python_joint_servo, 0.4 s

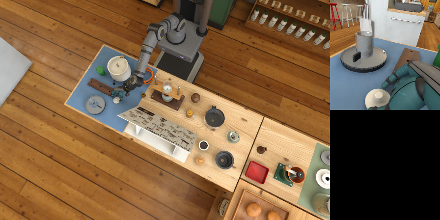R joints 11 50 18 63 -70 52 139, 703 -113 20, 61 0 -79, 0 -100 1, 24, tips 13 14 105, 13 64 106, 5 37 62. Torso joints 374. Base. Camera 953 410 1346, -23 -15 -96, -45 89 -3
arm.servo_j([0.188, 0.865, 0.309, 1.104, -1.228, 0.908, 2.419])
arm.gripper.move(0.024)
arm.move_thumb(0.013, 0.014, 0.105)
arm.move_index(0.013, 0.064, 0.106)
arm.move_middle(0.005, 0.037, 0.062)
torso.move(0.374)
base.move(0.000, 0.000, 0.000)

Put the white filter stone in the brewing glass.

arm.servo_j([0.188, 0.865, 0.309, 1.105, -1.228, 0.907, 2.420])
arm.gripper.move(0.016)
arm.move_thumb(0.013, 0.020, 0.104)
arm.move_index(0.013, 0.057, 0.105)
arm.move_middle(0.005, 0.036, 0.063)
